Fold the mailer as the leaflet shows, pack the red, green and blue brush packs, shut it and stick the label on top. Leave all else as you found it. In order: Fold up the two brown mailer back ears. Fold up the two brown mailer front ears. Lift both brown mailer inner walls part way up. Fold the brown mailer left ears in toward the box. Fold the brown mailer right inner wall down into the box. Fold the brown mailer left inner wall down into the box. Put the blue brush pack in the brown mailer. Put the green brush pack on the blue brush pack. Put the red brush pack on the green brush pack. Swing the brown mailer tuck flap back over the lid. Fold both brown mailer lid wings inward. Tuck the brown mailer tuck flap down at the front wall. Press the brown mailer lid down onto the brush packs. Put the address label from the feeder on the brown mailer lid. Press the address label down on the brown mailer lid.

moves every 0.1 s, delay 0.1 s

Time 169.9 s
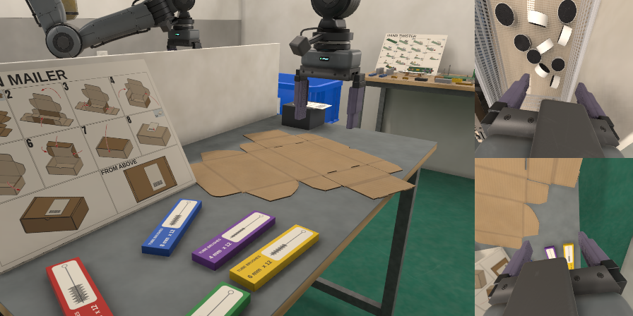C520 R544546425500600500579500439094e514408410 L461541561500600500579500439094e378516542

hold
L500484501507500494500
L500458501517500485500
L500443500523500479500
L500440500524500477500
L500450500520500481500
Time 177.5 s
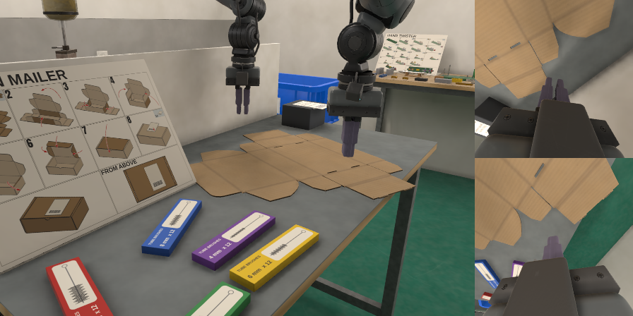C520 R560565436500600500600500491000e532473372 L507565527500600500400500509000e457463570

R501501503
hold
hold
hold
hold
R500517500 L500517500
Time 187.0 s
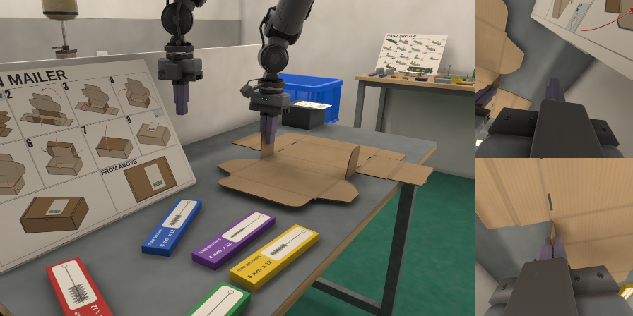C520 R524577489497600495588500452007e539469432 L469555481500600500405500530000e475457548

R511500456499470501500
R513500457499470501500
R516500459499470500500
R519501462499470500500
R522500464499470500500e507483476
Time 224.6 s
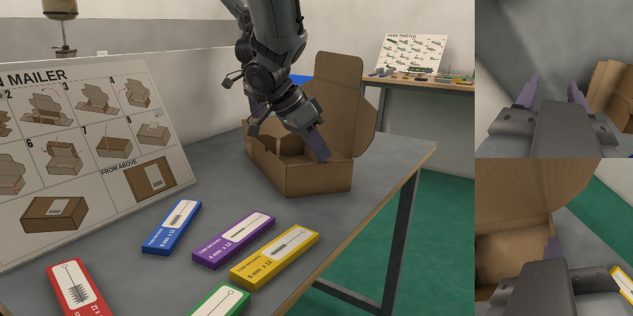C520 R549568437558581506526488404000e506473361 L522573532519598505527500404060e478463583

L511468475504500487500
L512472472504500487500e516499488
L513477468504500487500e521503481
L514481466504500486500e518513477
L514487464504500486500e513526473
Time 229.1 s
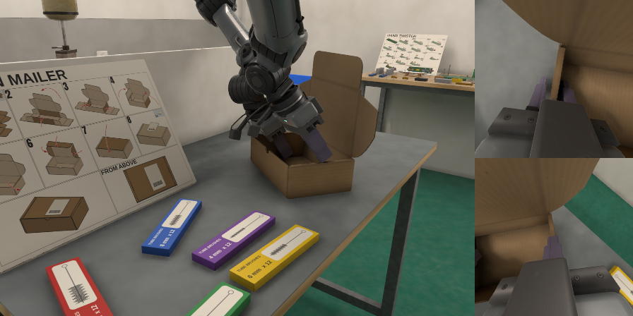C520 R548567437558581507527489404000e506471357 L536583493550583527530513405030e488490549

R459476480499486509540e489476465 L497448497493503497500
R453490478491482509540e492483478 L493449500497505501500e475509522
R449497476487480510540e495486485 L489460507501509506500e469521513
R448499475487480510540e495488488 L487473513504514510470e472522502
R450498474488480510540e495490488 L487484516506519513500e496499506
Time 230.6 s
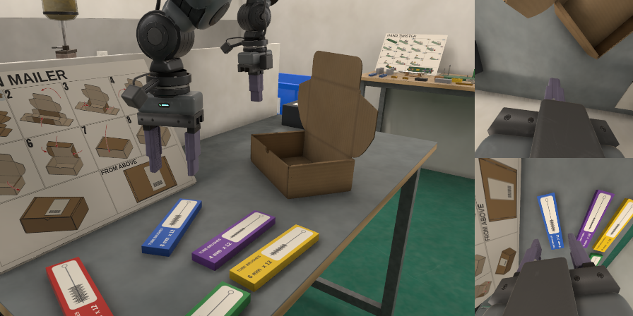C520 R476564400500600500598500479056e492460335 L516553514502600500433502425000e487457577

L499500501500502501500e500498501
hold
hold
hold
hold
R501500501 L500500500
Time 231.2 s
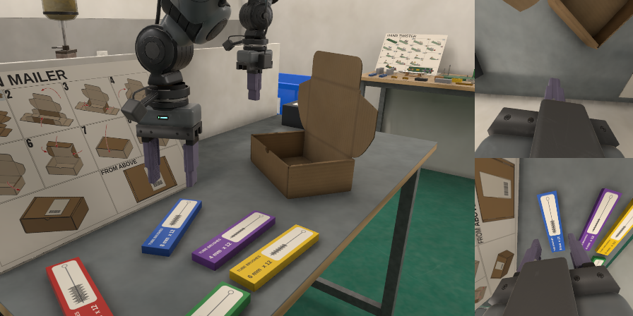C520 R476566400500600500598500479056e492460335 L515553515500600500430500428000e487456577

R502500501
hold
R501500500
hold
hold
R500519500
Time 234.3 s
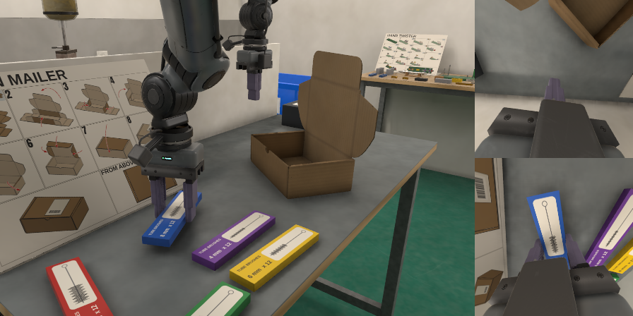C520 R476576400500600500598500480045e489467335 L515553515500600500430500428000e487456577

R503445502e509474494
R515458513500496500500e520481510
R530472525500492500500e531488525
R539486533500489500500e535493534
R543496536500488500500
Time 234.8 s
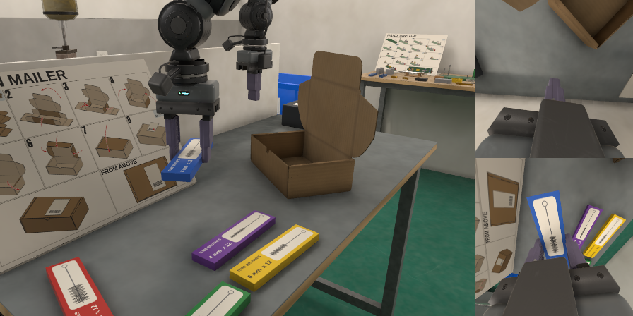C520 R488557409500600500600500491045e501458342 L515553515500600500430500428000e487456577

R544500537500488500500
R544500536499488500500
R544500536500488500500
R543500537500488500500e519496537
R543500536500488500500e518493539
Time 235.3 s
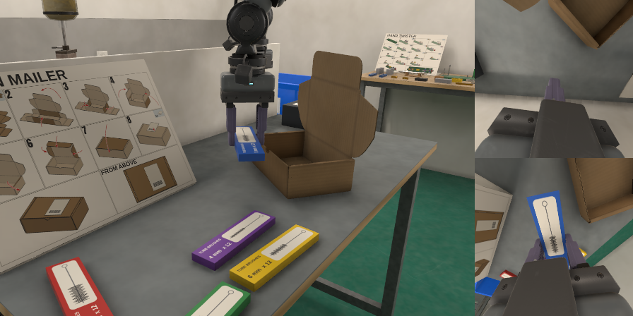C520 R512557430499600500599501514045e514457364 L515553515500600500430500428000e487456577

R543500537500489499500
R539502541500492499500
R534504545500495500500
R529508547
R526511545
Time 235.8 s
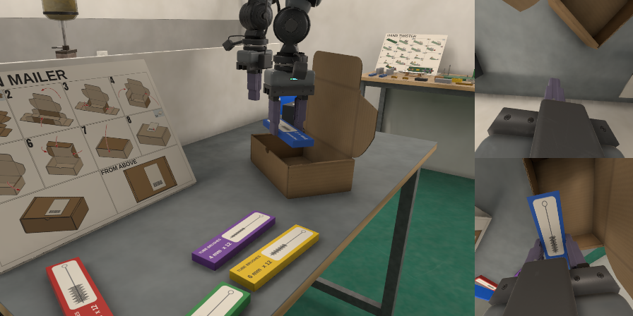C520 R533559454499600499596501527045e520458390 L515553515500600500430500428000e487456577

R518515531501500499500
R509517516
R503511504
hold
hold
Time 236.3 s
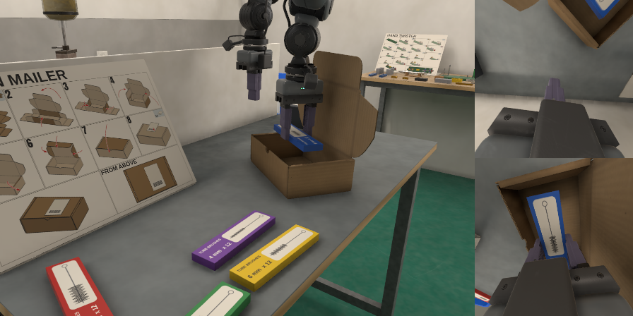C520 R538565463500600500596500527045e519461401 L515553515500600500430500428000e487456577

hold
hold
hold
R501516499500499500500
R501533499500498500500
R499543499e491521516
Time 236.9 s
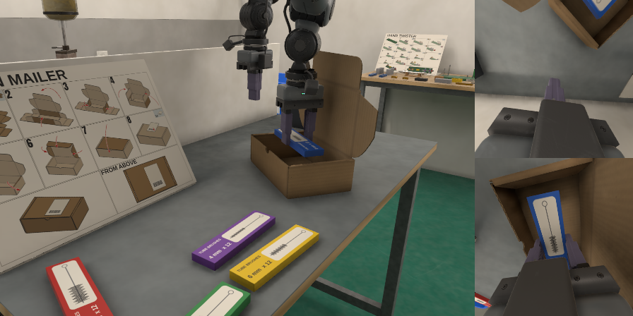C520 R538572463500600500596500529045e517465403 L515553515500600500430500428000e487456577

R500544500
R500531500
R500516500500500500511
R501506500
hold
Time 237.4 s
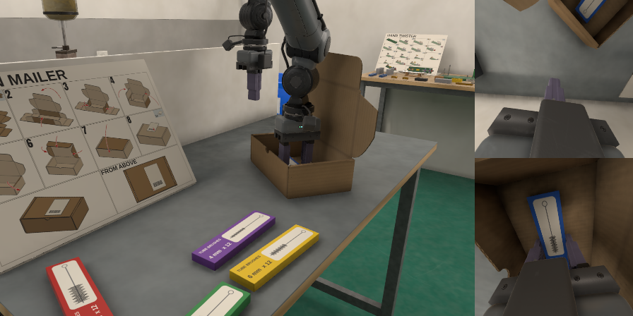C520 R538586463500600500596500529045e513473409 L515553515500600500430500428000e487456577

hold
hold
hold
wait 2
R500475500
R499450498
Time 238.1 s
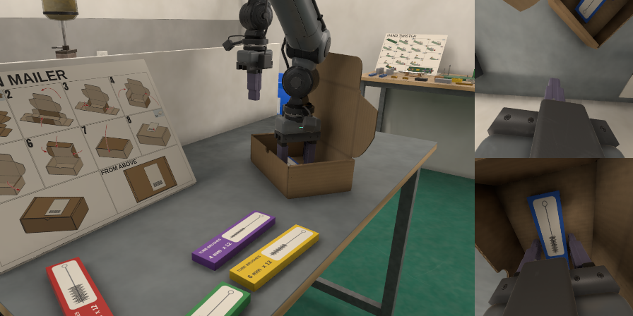C520 R537585463499600500596501529056e514471407 L515553515500600500430500428000e487456577

R497444490
R489450482e512471465
R479463469e507476456
R474475457500501500500e501484449
R474486449500505500500e495490446
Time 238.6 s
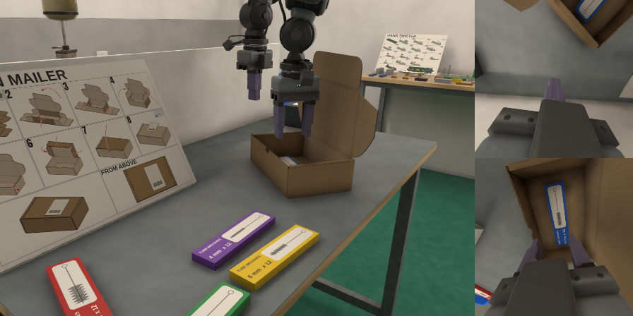C520 R531560453500600500596500529056e519457384 L515553515500600500430500428000e487456577

R477493446499509501500
R479497445500511501500
R480499445500512500500
R480501444500513500500
R481501445500513501500
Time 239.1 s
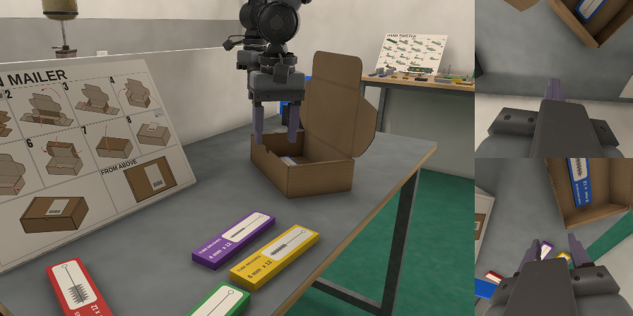C520 R519556422501600500600499510056e509455353 L515553515500600500430500428000e487456577

R481500445500513501500e469490453
R482500445499513500500
R482500445500513500500
R481500445500513500500
R481500444500513500500
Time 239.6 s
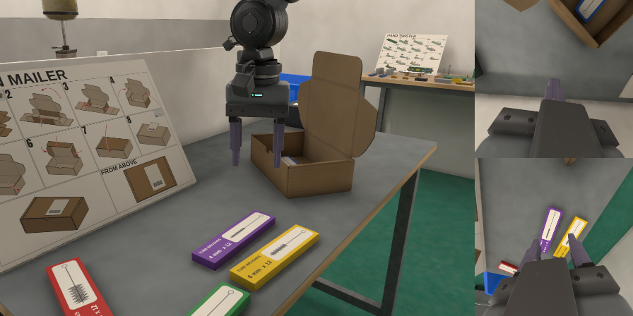C520 R509557391500600500599500484056e487450327 L515553515500600500430500428000e487456577

R481501445500513501500
R481501445500513501500
R482500445500513500500
R481500444500513500500
R481501445499513500500
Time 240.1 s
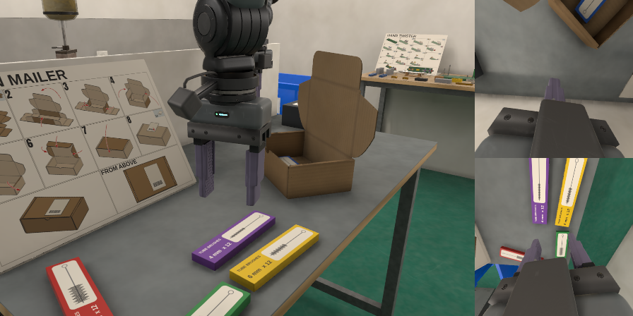C520 R499557360500600500592501460056e457443313 L515553515500600500430500428000e487456577

R483507448499513499500
R485514455500511500500
R490520472500506500500
R497521490
R500514500
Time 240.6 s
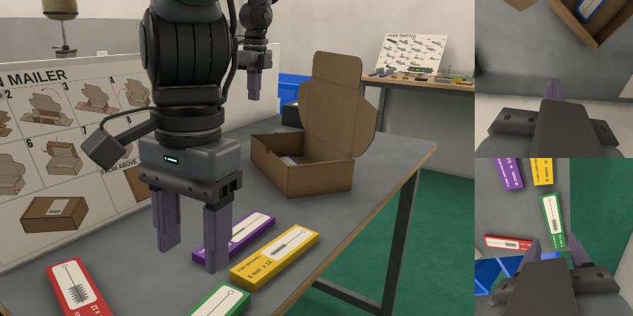C520 R491564337500600500583500444056e447441311 L515553515500600500430500428000e487456577

hold
hold
hold
R501519499500499500500
R502538498500498500500
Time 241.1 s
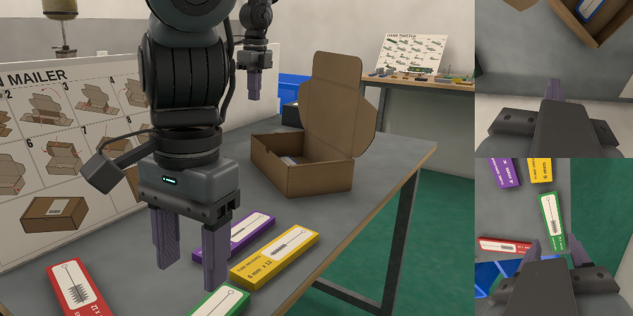C520 R491567337500600500583500444056e450442311 L515553515500600500430500428000e487456577

R502541499500498500500
R501535500
R499526500
R499517500 L500500500
R500508499
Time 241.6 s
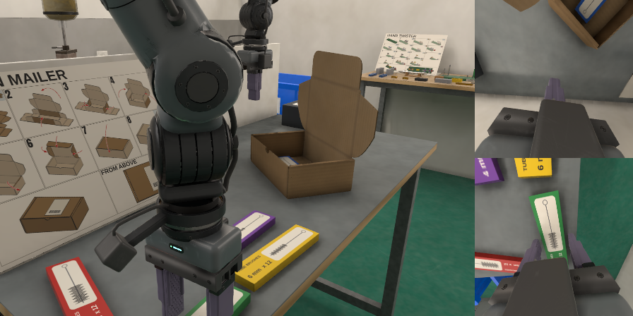C520 R491586337500600500584500446056e461451315 L515553515500600500430500428000e487456577

hold
R500500500
R500500500500500500497
hold
hold
hold
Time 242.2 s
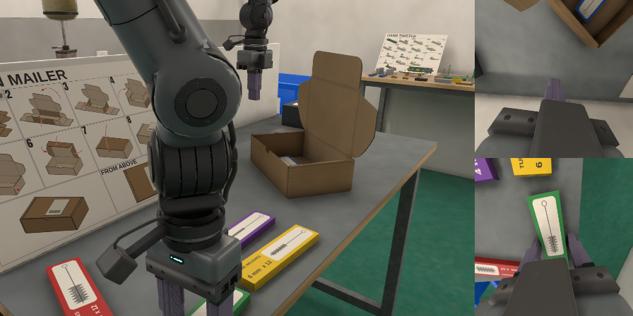C520 R492587337500600500584500446056e462452315 L515553515500600500430500428000e487456577

hold
R500500500500500500497
hold
R500500500500500500497
hold
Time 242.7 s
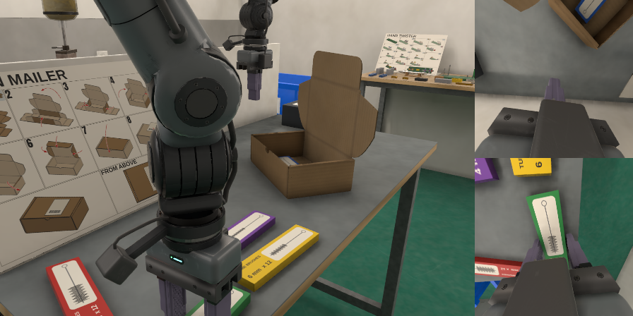C520 R492587337500600500584500446047e462452315 L515553515500600500430500428000e487456577

R500500500500500500497
hold
R500500500500500500497
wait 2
R500474500
R500448500
R500439499
R502443504500499500500
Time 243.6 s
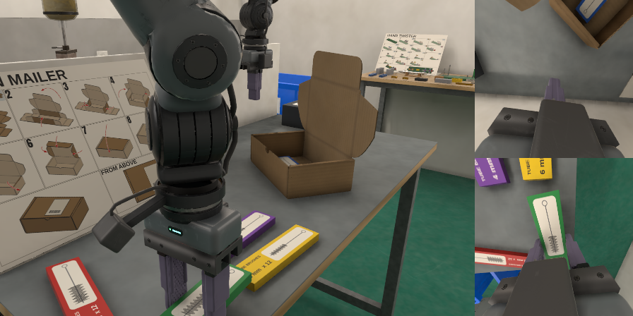C520 R491572337500600500584500446045e450442311 L515553515500600500430500428000e487456577

R508459523500494500500
R514476542500490501500
R519489553500488501500
R520497556500487500500e547514511
R519500557501486500500e552513516
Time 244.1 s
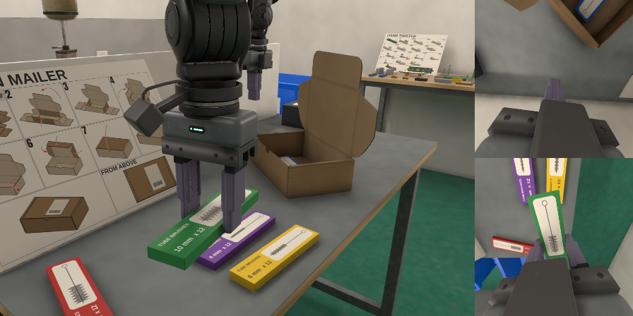C520 R498557356500600500592500460045e460444313 L515553515500600500430500428000e487456577

R520500556501486500500
R519500556500487500500
R519500556500487500500
R519500557500486500500
R519500557500486500500e550511542
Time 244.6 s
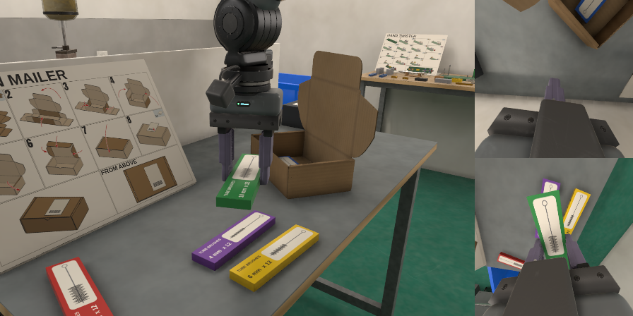C520 R508557387500600500599500485045e489452329 L515553515500600500430500428000e487456577

R519500556500487500500e546508545
R519500556500487500500e541508549
R519500556500487500500e536507551
R519499556501487500500
R520499556501486500500
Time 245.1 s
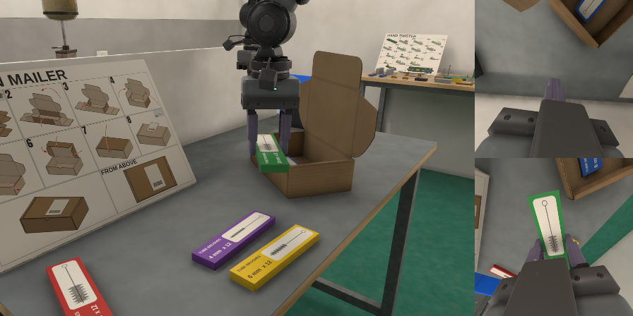C520 R519557419500600500599500511045e511456356 L515553515500600500430500428000e487456577

R520500556500487500500
R522502555500491500500
R524504554500494500500
R525507552e509503558
R525511549
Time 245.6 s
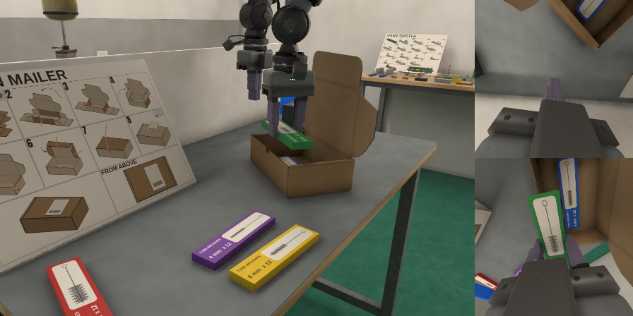C520 R531558450499600500596501529045e519459388 L515553515500600500430500428000e487456577

R518515534
R509517517
R503512504
hold
R501500499
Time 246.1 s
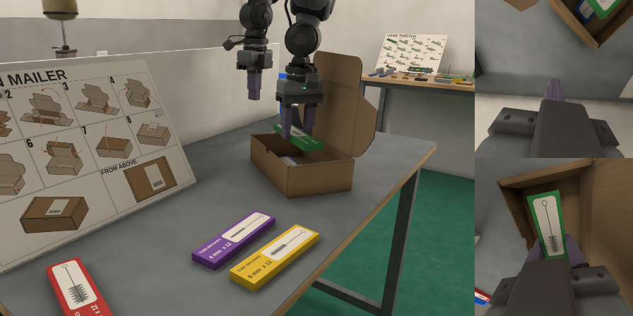C520 R538565463499600500596501529045e518463401 L515553515500600500430500428000e487456577

hold
hold
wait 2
R499500499
hold
hold
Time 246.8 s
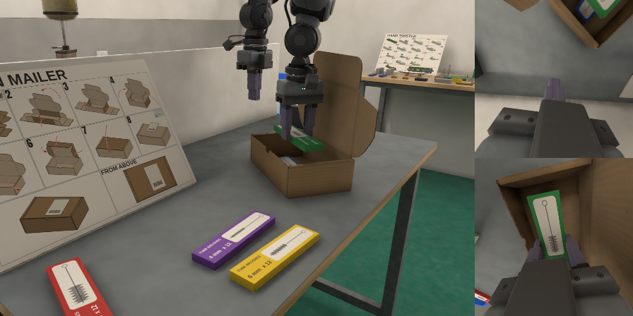C520 R538565462500600500596500529045e518463400 L515553515500600500430500428000e487456577

hold
R500515500
R500531500
R499536500
R500533501
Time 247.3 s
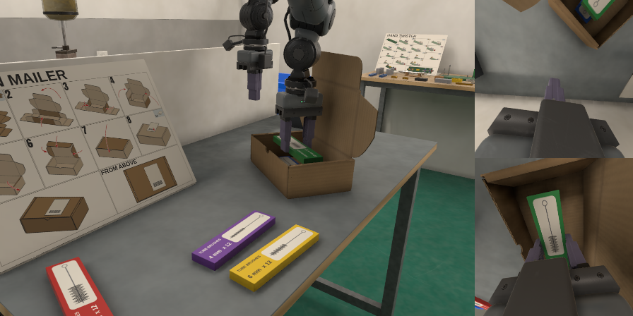C520 R537576462499600500596501529045e516469404 L515553515500600500430500428000e487456577

R501523500
R500513500500499499511
hold
R500501500500500500500
hold
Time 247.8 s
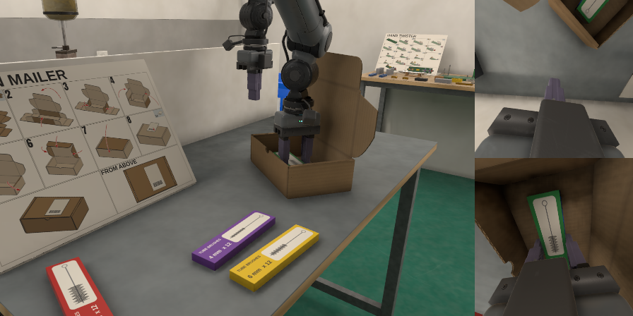C520 R538583463500600500596500530056e513473406 L515553515500600500430500428000e487456577

R500500500
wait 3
R500474500
R498450498e514471478
R493448485e514470468
R483458471e509476457
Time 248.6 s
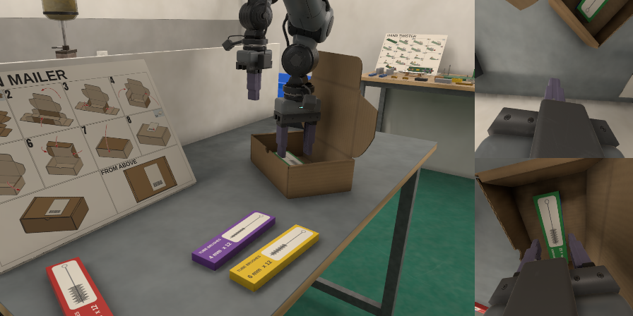C520 R537569462500600500596500530056e518464397 L515553515500600500430500428000e487456577

R474470461
R469480455500499501500
R465490452500497501500
R464496453500496500500
R463499453500496500500
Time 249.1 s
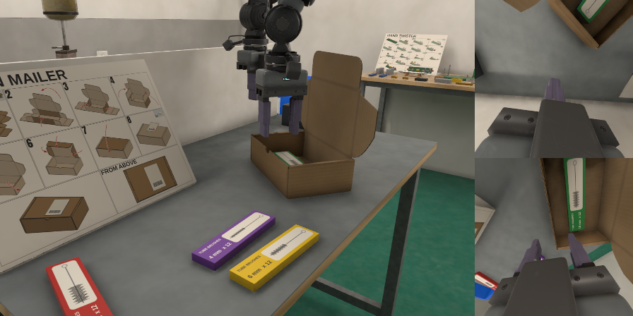C520 R521557438500600500595500532056e515458369 L515553515500600500430500428000e487456577

R463500453500495501500e482494455
R463500454500495501500
R464500454499495500500
R463501453499495500500
R463501453500495500500
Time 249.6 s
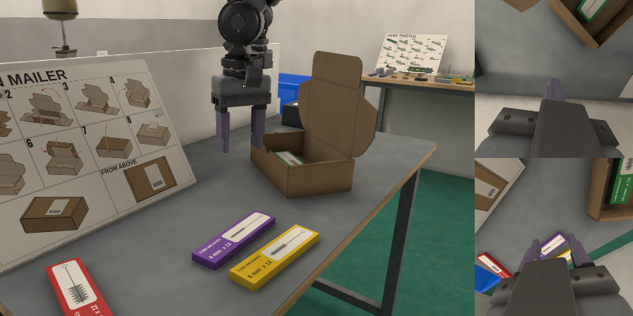C520 R501557412500600500591500541056e502456343 L515553515500600500430500428000e487456577

R463500454500495500500
R463500454500495501500
R464500454500496501500
R463500453500496500500
R463500453500495500500
